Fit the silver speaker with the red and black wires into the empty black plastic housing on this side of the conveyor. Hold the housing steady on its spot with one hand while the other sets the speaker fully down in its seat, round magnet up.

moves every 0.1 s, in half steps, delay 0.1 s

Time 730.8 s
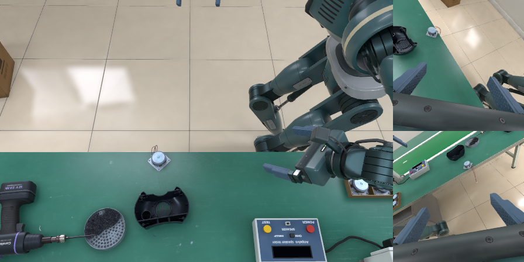C559 R503643445492556418404517521110e555655529 L549649327446568551565495576110e637656317

hold
R502496488499500502500 L490496497500496500500
R503492467495498503500 L472490493500488497500
R506486441489496507500 L452484487497478495500
R508482419485496509500 L434480481495470493500
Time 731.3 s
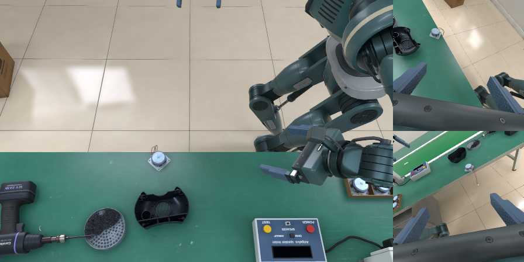C559 R504642440491554416403516520110e555655527 L546648326444568547560494580110e635655315

R509478405484496510500 L425474479496466492500
R510476401483496512500 L421474478496464492500
R510476401483496512500 L421474478496464492500
R510476401481496511500 L421472478495464493500
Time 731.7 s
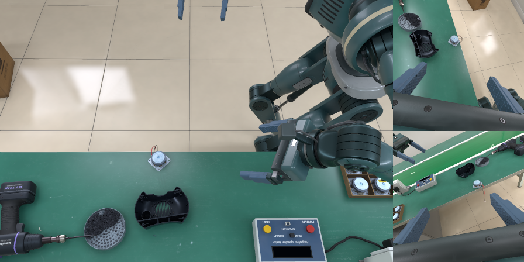C559 R506637420490543410402511516110e551658517 L530643322439573530539494592110e627645306

R510476401481494511500e487516429 L422472476495464493500
R510476401482494514500e491516424 L422474476496464492500
R510476401483496512500 L422474476496464492500
R511476402481496511500 L422474476495464493500
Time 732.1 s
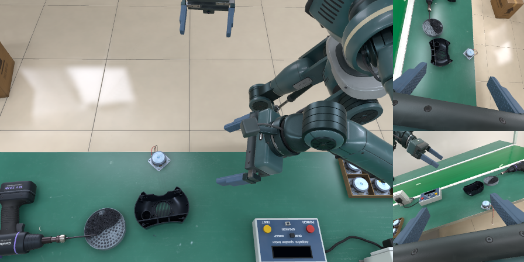C559 R508632399491530405401504511110e548661502 L513637316438578512514495599110e615629299

R512476405481496511500 L423474478497464495500
R512476405483496512500 L426474477498464493500
R510478416486496512500 L435476479496468492500
R507484437488496508500 L448482485497474495500
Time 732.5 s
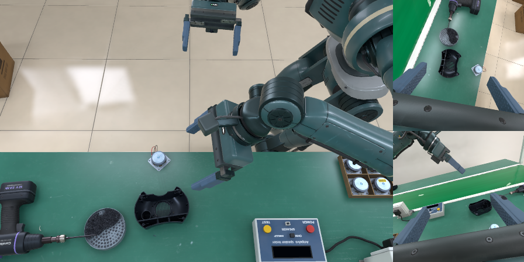C559 R510627379492517402400497508110e546661487 L498631311442581494488498599110e602608297

R504490462492498504500 L468490492497484498500
R502496484 L485496496
hold
hold
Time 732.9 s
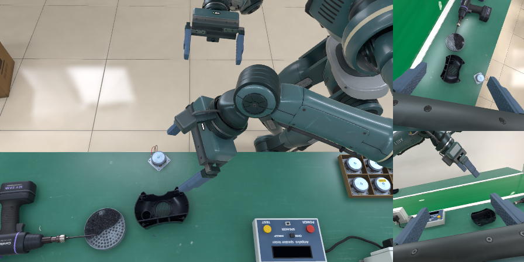C559 R511625372493512401400495507110e546660480 L492629309444582487478500598110e594598299

hold
R499502502 L502502501
R500510500e502514497 L502510501e501518498
R500522500e502526497 L500522500e500528500
R500532500e500534497 L500534497e500536500
R500538500e500540500 L498538499e500540500
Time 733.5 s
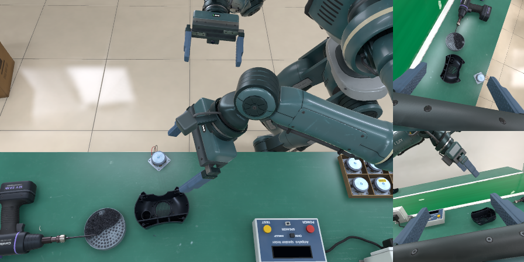C559 R511628372493512401400495507110e547663479 L492632310444582487478500598110e594601299

R500548500e502546501 L500548500e501546498
R500554500e504548501 L500554500e503548500
R500550500e503546502 L500550500e503546500
R500544500e500542500 L500544500e501542498
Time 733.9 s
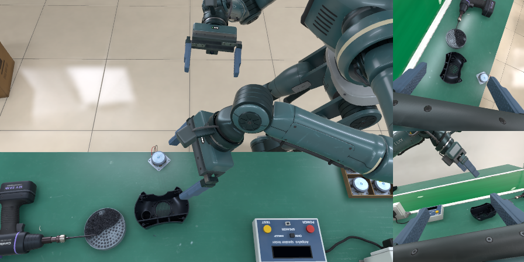C559 R511637372493512401400495507110e547672480 L492641309444582487478500598110e594610299

R500542500e500542500 L500540500e500540500
R500544500e500542500 L500542500e500542500
R500540500e500542500 L500542500e500542500
R500540500e500542500 L500542500e500542500
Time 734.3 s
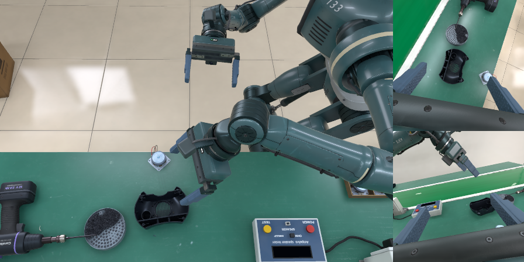C559 R511647372493512401400495507110e548682480 L492651309444582487478500598110e594619299

R500540500e498542499 L500540500e500542500
R500542500e500542500 L500542500e500544500
R500540500e500540500 L500540500e500542500
R500542500e500540500 L502542501e500540500
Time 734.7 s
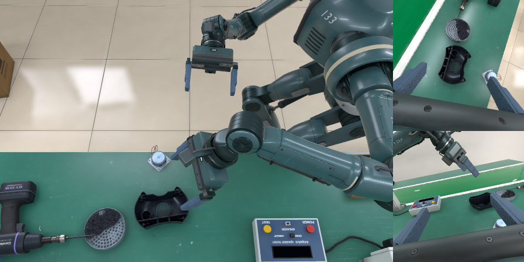C559 R511656372493512401400495507110e548691480 L492660309444582487478500598110e594628299

R500540500e500540500 L500540500e500540500
R500540500e500540500 L500540500e500540500
R500540500e500540500 L500540500e500540500
R500540500e500540500 L500538500e500540500
